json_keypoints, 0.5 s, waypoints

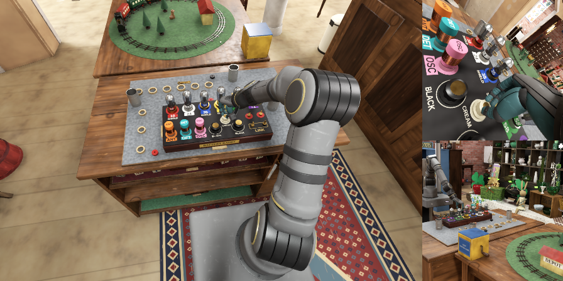R 542 10 97, 2 1 -100, 87 50 2, 10, tips 12 27 104, 18 49 104, 3 49 104. Base. Head -9 56. Camera 6 148 725, 55 -8 -83, -15 -99 0
{"arm": {"points": [539.4, 9.3, 217.3, 528.8, 3.0, 97.0, 554.4, 17.7, 97.6], "thumb": [12.4, 26.8, 104.4], "index": [17.6, 48.7, 104.5], "middle": [3.3, 49.2, 104.3]}, "base": [0.0, 0.0, 0.000], "head": [-0.150, 0.980]}

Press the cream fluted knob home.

{"arm": {"points": [503.7, -31.1, 231.6, 491.6, -38.2, 111.5, 517.3, -23.5, 111.7], "thumb": [13.0, 28.8, 104.5], "index": [17.6, 50.2, 105.2], "middle": [3.3, 50.9, 105.9]}, "base": [0.0, -0.1, 0.000]}
